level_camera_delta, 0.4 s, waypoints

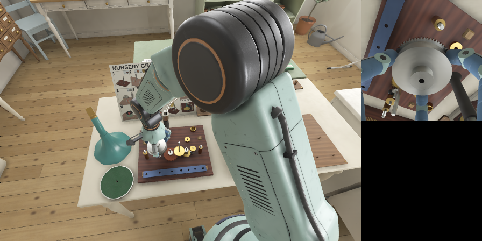R -100 631 332, 0 100 0, -10 0 99, 69, tips 0 -43 147, 37 21 146, -36 21 146. Base. Head -8 54. Camera 759, 0 81 59, 100 0 0

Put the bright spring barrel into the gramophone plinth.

R501508500500500500485t500522494i475483491m525483491 E499500
